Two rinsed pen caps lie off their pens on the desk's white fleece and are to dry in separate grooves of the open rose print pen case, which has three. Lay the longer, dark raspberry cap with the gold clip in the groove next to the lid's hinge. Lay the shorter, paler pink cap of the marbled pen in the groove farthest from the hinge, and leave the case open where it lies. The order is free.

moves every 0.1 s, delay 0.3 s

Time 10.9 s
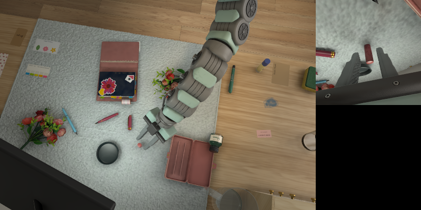C574 R485712272449577461561500421034e551642346

R500500500
R500500500500500500476
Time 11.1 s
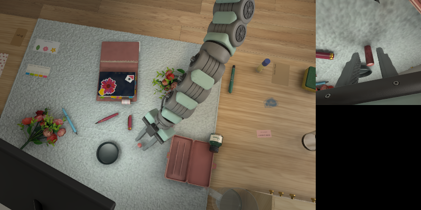C574 R484713271449577461561500421034e551642346

hold
hold
hold
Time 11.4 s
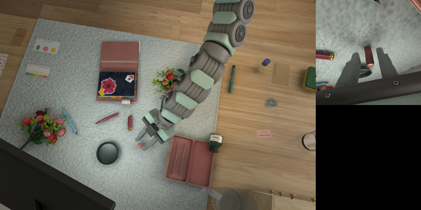C574 R484713271449577461561500421034e551642346

hold
hold
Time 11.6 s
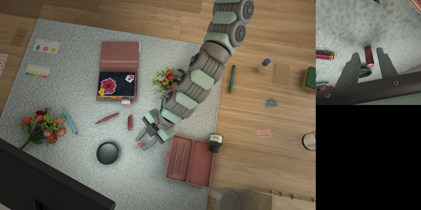C574 R484713271449577461561500421032e551642346

hold
hold
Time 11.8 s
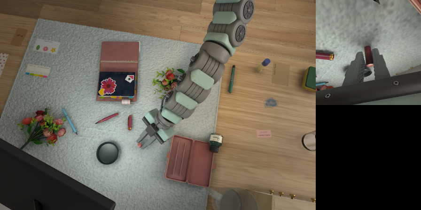C574 R484713271449577461561500421015e551642346

R500500500500500500494
R500500500500500500504
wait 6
R500496500
R501490501e506494499
R502481501e510490499
R504474502499502499500e512487499
